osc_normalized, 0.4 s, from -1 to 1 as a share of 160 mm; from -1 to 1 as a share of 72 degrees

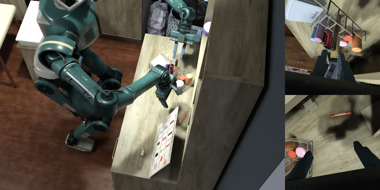R 518 -168 110, 25 9 -96, -28 -95 -16, 90. L 520 51 126, -7 -68 -73, 100 -9 -1, 24. Base. Camera 556 -1139 1722, -9 51 -86, 98 18 1

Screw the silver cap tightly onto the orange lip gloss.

[0.377, -0.204, -0.178, -0.174, -0.199, -0.066, -0.64, 0.000, 0.000, 0.000, 0.000, 0.000, 0.000, 0.57, 0.000, 0.000, 0.000]
